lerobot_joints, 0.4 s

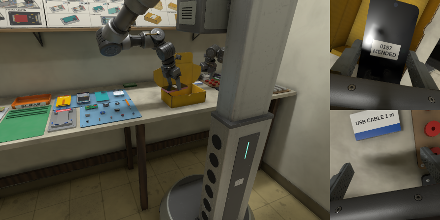R joints 3 3 -1 102 -30 -85 31, 490 -232 69, 34 0 -94, 1 -100 0, 106. L joints 47 28 -87 124 -70 -48 90, 313 83 110, 12 -33 -94, -97 -22 -5, 69. Torso joints 887. Base. Camera -614 547 463, 82 -36 -44, -40 -92 1
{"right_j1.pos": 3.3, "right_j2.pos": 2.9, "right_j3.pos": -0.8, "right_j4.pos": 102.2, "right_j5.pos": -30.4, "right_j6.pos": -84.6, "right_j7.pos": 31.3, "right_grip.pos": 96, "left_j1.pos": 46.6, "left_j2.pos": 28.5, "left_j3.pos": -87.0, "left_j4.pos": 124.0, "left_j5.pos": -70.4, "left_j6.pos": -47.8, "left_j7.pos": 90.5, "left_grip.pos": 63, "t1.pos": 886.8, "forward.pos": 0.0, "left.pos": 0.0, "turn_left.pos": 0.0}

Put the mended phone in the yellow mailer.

{"right_j1.pos": 3.2, "right_j2.pos": 2.9, "right_j3.pos": -1.2, "right_j4.pos": 102.5, "right_j5.pos": -30.3, "right_j6.pos": -84.8, "right_j7.pos": 31.5, "right_grip.pos": 96, "left_j1.pos": 47.2, "left_j2.pos": 19.4, "left_j3.pos": -88.6, "left_j4.pos": 112.0, "left_j5.pos": -66.2, "left_j6.pos": -43.2, "left_j7.pos": 74.7, "left_grip.pos": 54, "t1.pos": 886.4, "forward.pos": 0.0, "left.pos": 0.0, "turn_left.pos": 0.0}
